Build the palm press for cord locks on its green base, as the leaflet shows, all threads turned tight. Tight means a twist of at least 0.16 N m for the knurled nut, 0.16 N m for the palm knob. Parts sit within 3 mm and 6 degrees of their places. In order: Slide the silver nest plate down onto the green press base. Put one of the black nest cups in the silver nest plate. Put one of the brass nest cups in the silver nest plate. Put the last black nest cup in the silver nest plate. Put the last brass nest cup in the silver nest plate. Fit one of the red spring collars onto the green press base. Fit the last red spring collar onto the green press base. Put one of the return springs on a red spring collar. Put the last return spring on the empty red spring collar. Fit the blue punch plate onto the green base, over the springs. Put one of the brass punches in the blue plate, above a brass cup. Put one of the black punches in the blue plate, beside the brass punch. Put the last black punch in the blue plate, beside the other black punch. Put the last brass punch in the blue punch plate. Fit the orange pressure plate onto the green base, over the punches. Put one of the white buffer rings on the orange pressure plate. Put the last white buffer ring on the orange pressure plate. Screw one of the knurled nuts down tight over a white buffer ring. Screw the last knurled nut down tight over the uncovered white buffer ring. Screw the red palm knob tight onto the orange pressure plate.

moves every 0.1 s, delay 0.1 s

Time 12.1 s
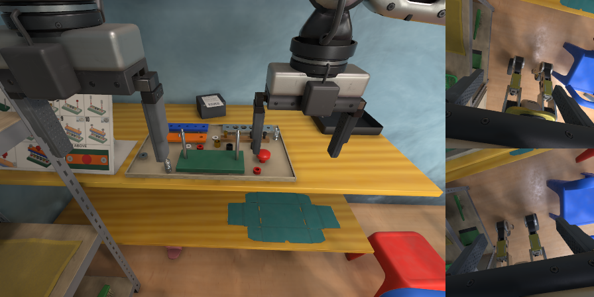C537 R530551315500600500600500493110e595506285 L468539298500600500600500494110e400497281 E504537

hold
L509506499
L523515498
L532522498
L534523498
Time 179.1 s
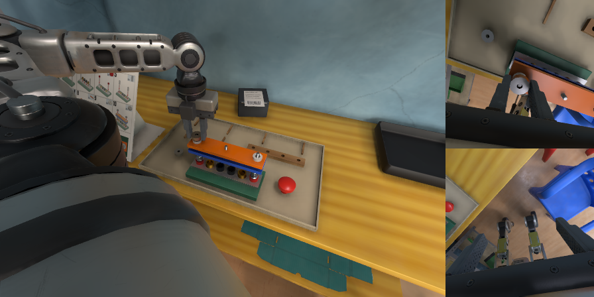C545 R586547265500600500560500420110e605503196 L484592354500600499595500468029e417529328 E553545

L499500500500553500500
L499500500500553500500
L499500500500553500500
L499500500500553500500
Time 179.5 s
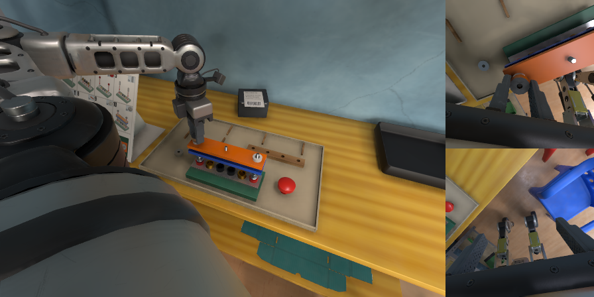C545 R586547265500600500560500420110e605504196 L484593354500600500542500409029e417530328 E553545

L499500500500554500500e499501500
L499500500500554500500
L499500500500553500500
L499500500500553500500
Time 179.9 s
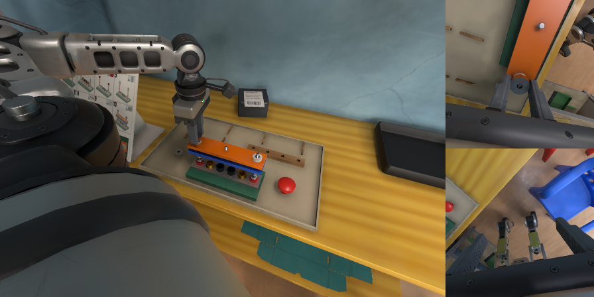C545 R586547265500600500560500420110e605504196 L484593354500600500463500407029e417530328 E553545

L499500500500553500500e499501500
L500500500500554500500
L500500500500554500500
L500500499500554500500
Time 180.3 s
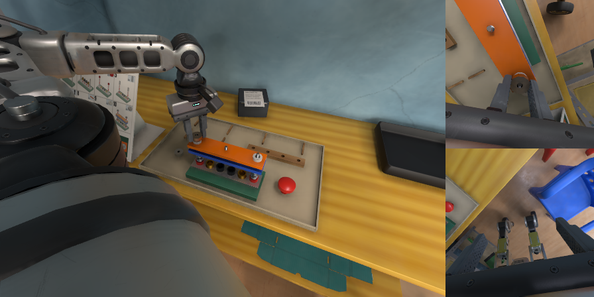C545 R586547265500600500560500420110e605504196 L483593354500600500407500462027e417530328 E553545

L500500499500554500500
L500500499500551500500e498502500
L500500500500532500500
hold
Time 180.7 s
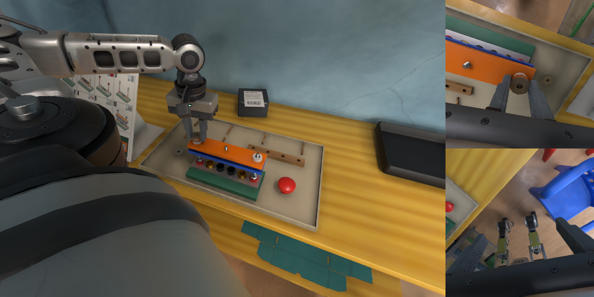C545 R586547265500600500560500420110e605504196 L483593354500600500406500535028e417530328 E553545

hold
hold
L500500500500522500500
L500500500500540500500
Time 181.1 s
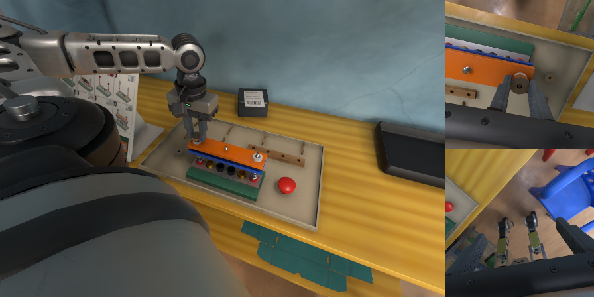C545 R586547265500600500560500420110e605504196 L484593354500600500409500542028e417530328 E553545

L500500500500531500500
hold
hold
hold
